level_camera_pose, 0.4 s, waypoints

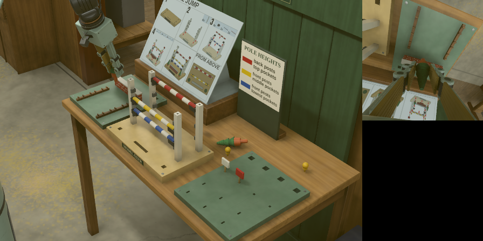R -264 987 1811, 22 94 27, -74 -2 67, 37. Camera 1938, 0 56 83, 100 1 0
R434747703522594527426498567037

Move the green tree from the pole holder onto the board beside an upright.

R437751680531594514461499592000
